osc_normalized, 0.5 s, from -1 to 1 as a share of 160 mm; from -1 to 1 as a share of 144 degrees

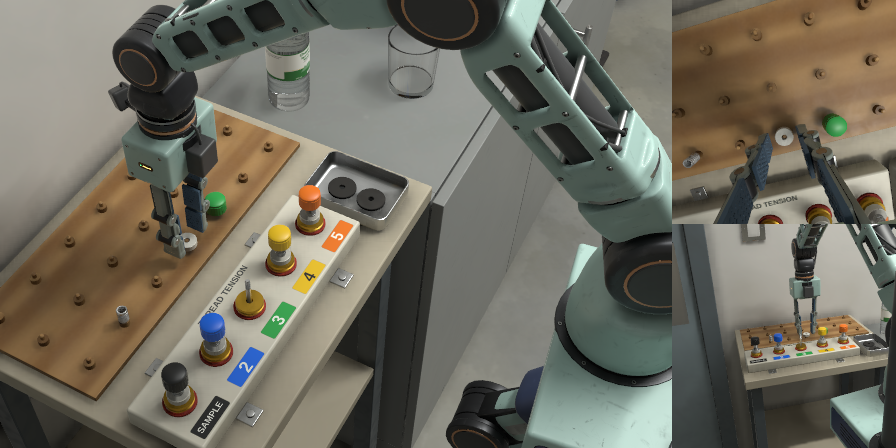R 556 18 45, 1 0 -100, -13 -99 0, 36. Camera 115 690 961, 22 -62 -76, -94 -35 1

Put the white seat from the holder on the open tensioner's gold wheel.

[0.001, 0.000, -0.034, 0.000, 0.000, 0.000, 0.75]
